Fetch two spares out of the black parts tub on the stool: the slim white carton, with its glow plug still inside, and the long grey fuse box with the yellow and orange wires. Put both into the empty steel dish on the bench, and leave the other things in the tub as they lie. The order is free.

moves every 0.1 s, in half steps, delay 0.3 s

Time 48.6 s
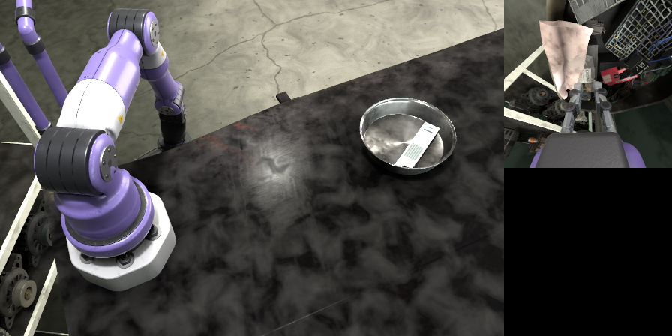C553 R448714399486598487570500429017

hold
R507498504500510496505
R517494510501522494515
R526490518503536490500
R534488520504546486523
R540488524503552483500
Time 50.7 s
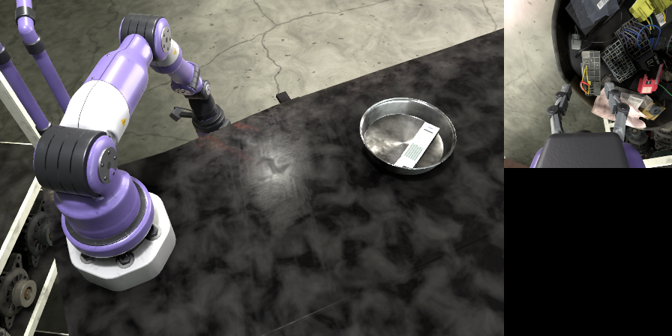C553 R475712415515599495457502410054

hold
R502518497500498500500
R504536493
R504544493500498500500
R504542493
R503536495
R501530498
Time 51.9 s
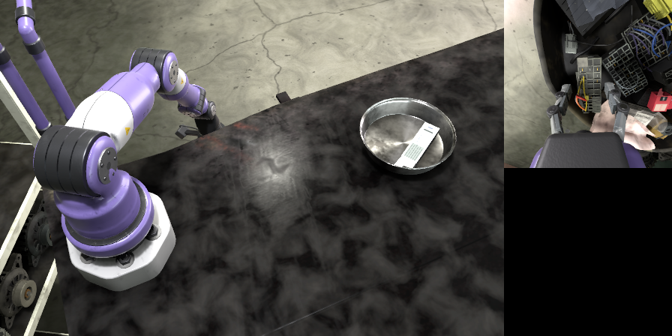C553 R475726413515599495459502409054

R500506500
R499502502
hold
hold
hold
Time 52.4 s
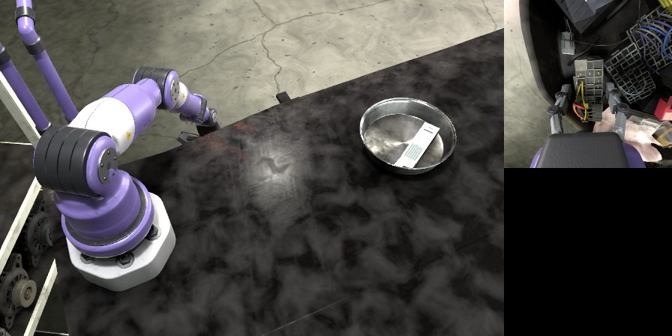C553 R476730413515599495459501409053

hold
hold
R500486500
R500468500
R500452500
R500442500500500500500
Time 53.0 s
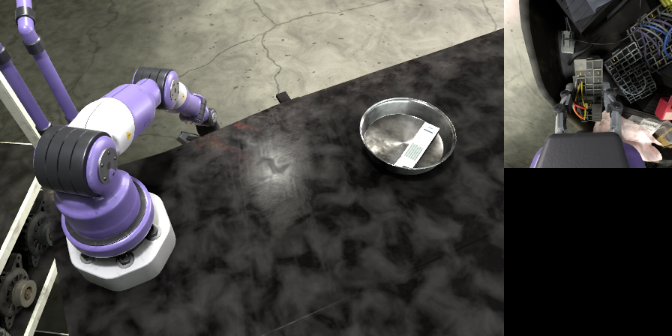C553 R475730413515599495459501409041

R500434500
R500432500
R502446501
R500462500
R501478498
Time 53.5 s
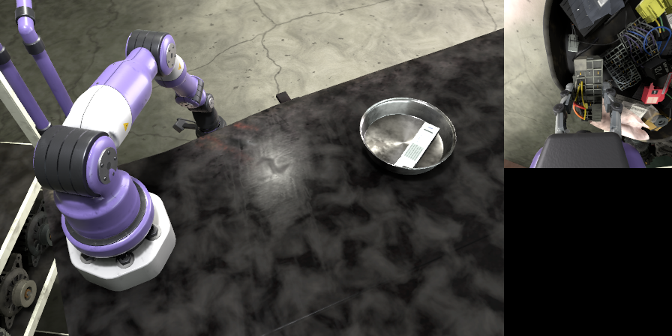C553 R475717413515599496459502409041

R500490500
hold
hold
hold
R503476502500498500500
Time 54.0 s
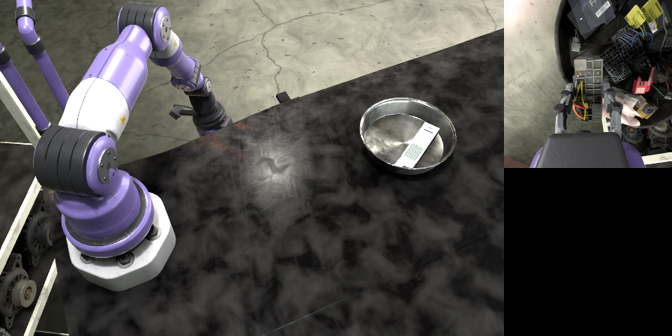C553 R475708413515599495459502409041

R508450507500496500500
R515426518500488500500
R526410527500482500500
R536400533502478501500
R543394537502474501500
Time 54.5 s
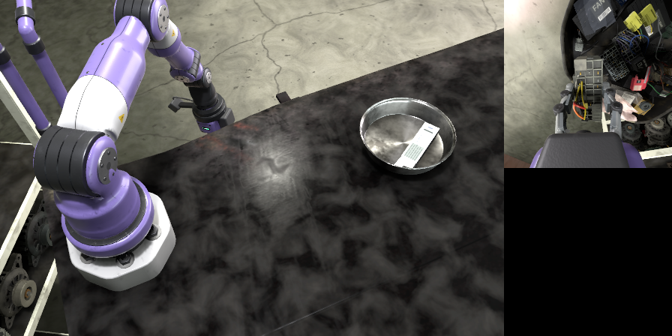C553 R476701414515599496461502408041

R546390537502472501500
R549390531502470501500
R555392526502470501500
R558392520503470499500
R562394509504468500500
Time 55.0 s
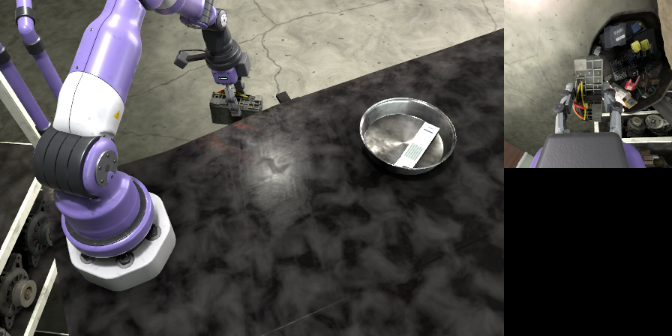C553 R488669424514599502487504401041

R568398499504468500500
R575406484503468499500
R580414471501466498500
R584424457500466500500
R584434445500466500500
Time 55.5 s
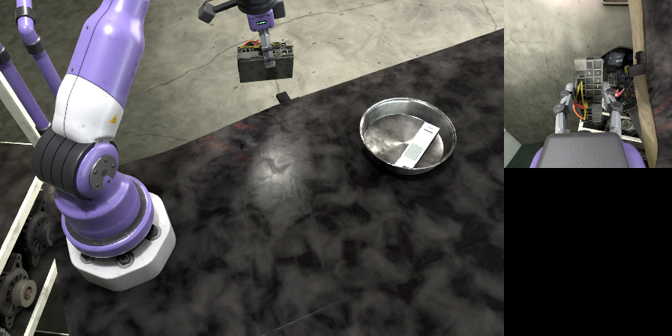C553 R506641425511599509517507402041

R587446433500464500500
R586458423499464497500
R582470416498466496500
R580478413498466496500
R579486407496466495500
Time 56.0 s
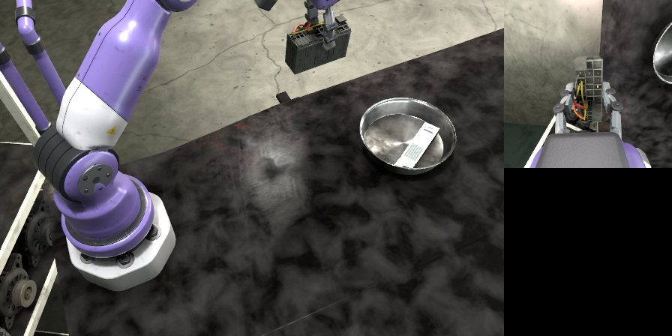C553 R527625411507599513546508412041

R575494405497468493500
R566504409497470493500
R554514421497474493500
R535522449498484496500
R519526476498492499500
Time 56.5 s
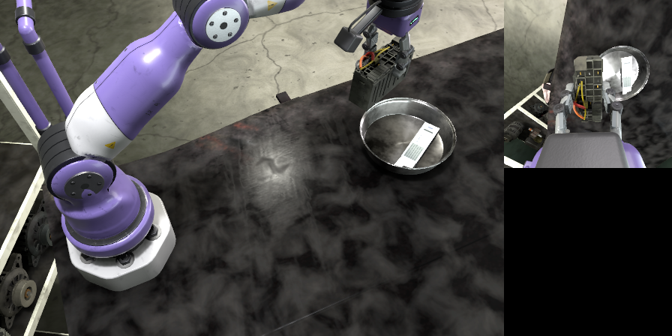C553 R548621386507599513572504431041

R508520491
R502510497
hold
hold
hold
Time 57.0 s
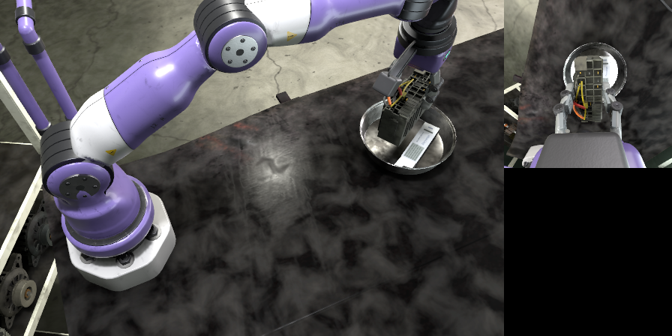C553 R555627376508599513579501439041

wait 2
R500516500
R500534500
R500536500
R500530500
R500524500
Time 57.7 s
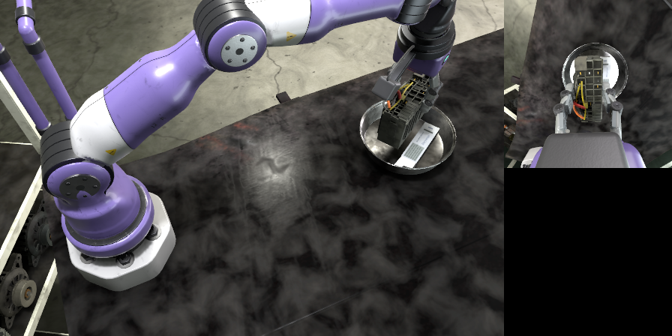C553 R555629376508599513579502439041

R500518500
R500510500
R500506500
hold
hold
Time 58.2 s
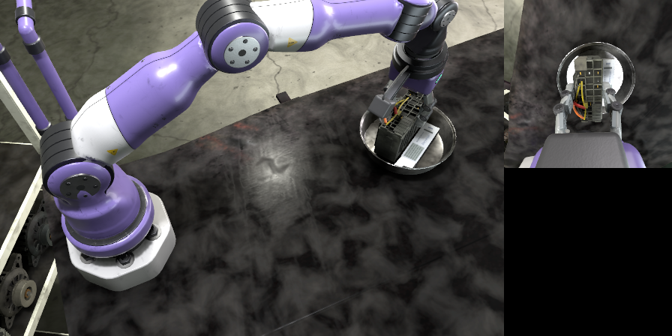C553 R555637376508599513579501439041

hold
R500498500500500500513
hold
hold
hold
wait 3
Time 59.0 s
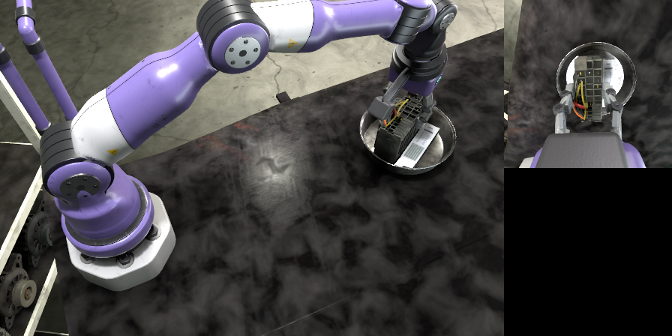C553 R555637376508599513579501439054

hold
R500484500500500500510
R498464499500500500526
R497442498
R492428498500500500528
R484428493
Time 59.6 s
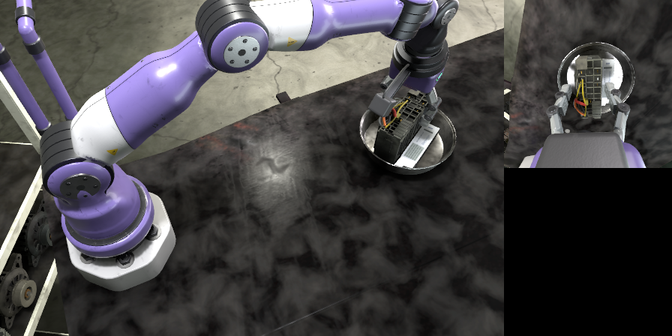C553 R555634376508599513579501439054

R476436490
R477452491
R482470494
R489486496
R495496497
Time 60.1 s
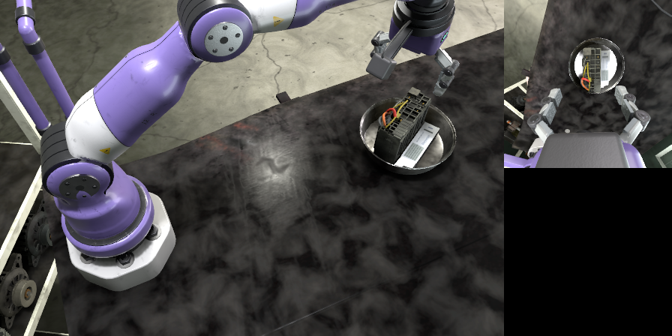C553 R551616374509599513579501439082

hold
R498500499
hold
hold
hold
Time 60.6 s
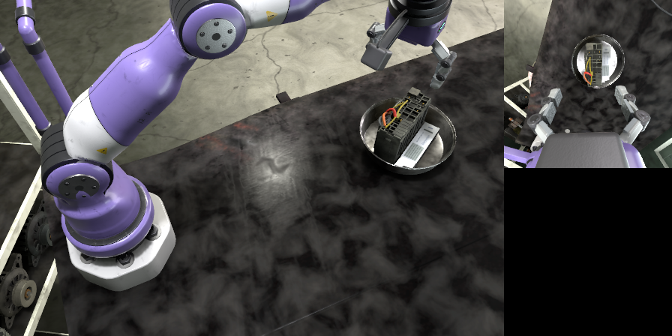C553 R549613373508599513579501439082

hold
hold
hold
hold
hold
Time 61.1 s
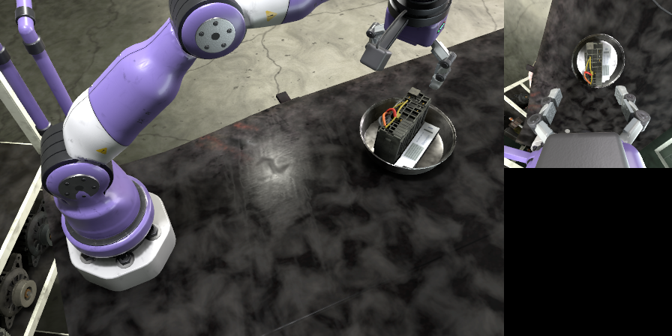C553 R549613373508599513579501439082

hold
hold
hold
hold
hold
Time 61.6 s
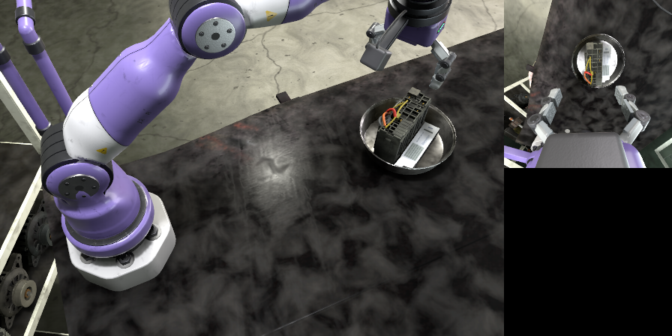C553 R549613373508599513579501439082

done
